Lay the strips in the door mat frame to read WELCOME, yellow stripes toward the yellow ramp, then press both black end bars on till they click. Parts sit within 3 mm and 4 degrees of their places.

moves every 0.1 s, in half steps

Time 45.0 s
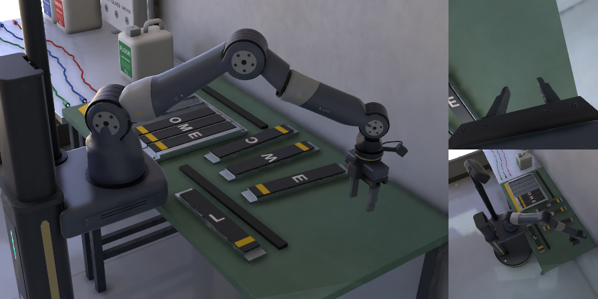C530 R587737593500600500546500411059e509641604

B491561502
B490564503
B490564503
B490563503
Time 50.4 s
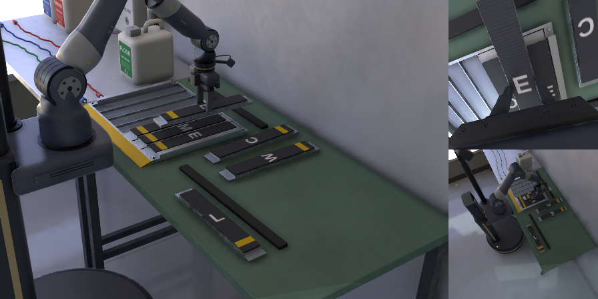C530 R482738728500600499552499415049e438616693

R423498590
R421496592503498500500
R420496590503498500500
R419498592501496501500
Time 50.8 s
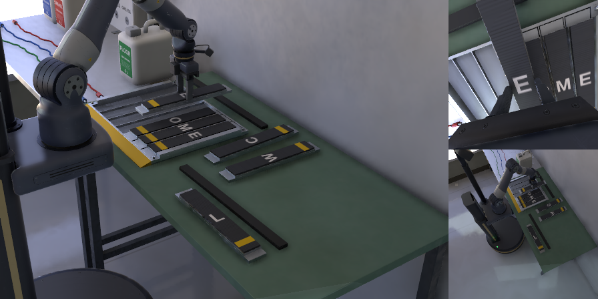C530 R468738746500600500554500416049e429617703

R422498589
R430498581
R438496571501498501500
R450498558
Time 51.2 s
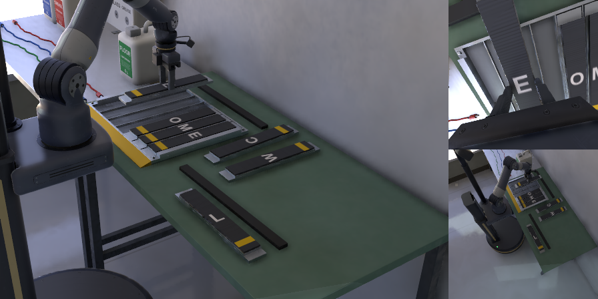C530 R451738765500600499555500417049e421621713

R464498541
R481498520501500499500
hold
R500496497
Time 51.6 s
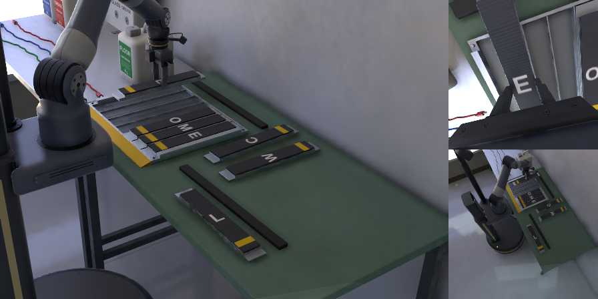C530 R445738773500600500556500417049e419622716

hold
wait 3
R502496496
hold
hold
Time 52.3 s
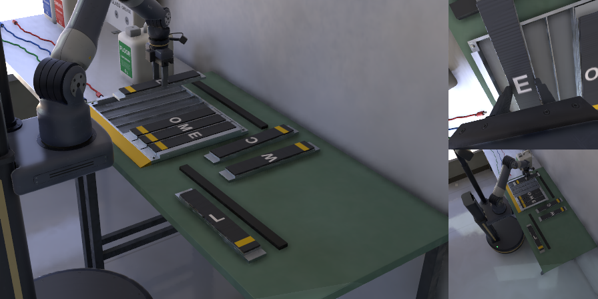C530 R445738772500600500556500417049e419622716

hold
R488504487
R474512478501500499500
R462520470
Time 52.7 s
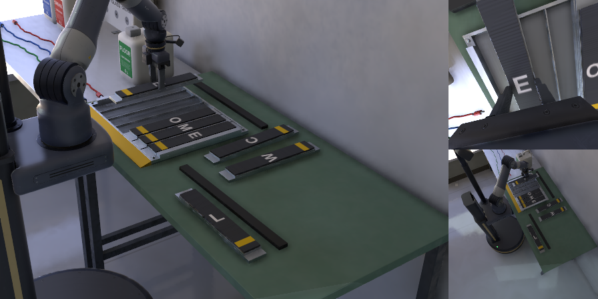C530 R443740770500600500556500417049e417621715

R456524467501498499500
R464530473
R477532481501500499500
R489530488
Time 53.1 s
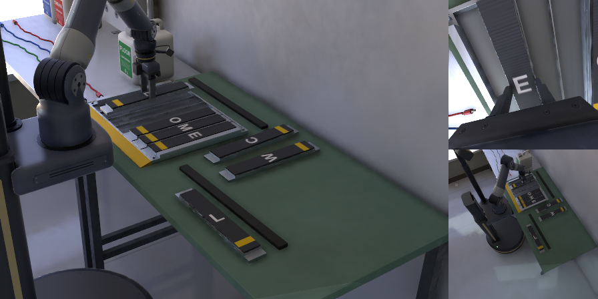C530 R435746765501600501556500417049e415621716

R497522494
R499512496
R497504497
R497502497499500501500
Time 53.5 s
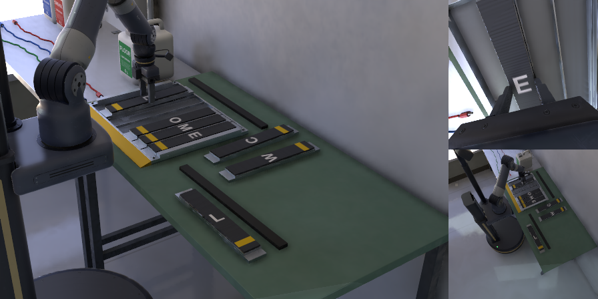C530 R434750765501600501556500417049e415622718

R499506496497500506500
R500506497
R500506497499500501510
R500504497500500500505
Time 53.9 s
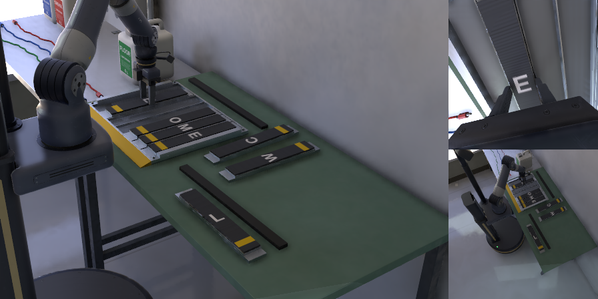C530 R434752765499600499556500417055e416624719

hold
R501500499
hold
hold
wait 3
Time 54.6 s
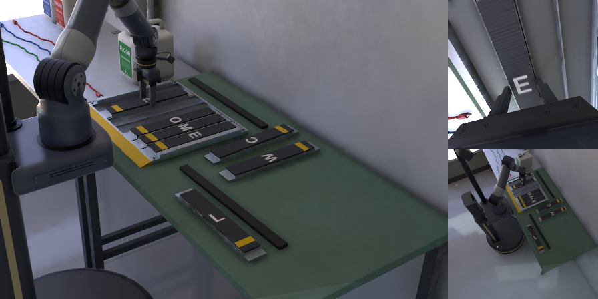C530 R434752765499600500556500417054e416625719

R500474497
R503452494500504500500
R523444481500522500500
R548448466500546500505
